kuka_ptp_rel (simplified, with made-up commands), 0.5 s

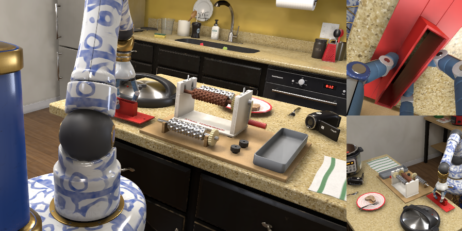R joints -32 27 0 92 -1 61 32, 472 253 47, 0 -1 -100, 100 0 0, 34, tips 0 -16 149, 23 18 147, -23 19 147. Torso joints 494. Base. Camera -429 -481 438, 81 47 -34, 53 -85 8

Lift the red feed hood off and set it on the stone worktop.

PTP_REL {A1 -0.11, A2 0.08, A3 -0.03, A4 1.34, A5 -0.15, A6 -2.10, A7 0.17}
GRIP(19.3)
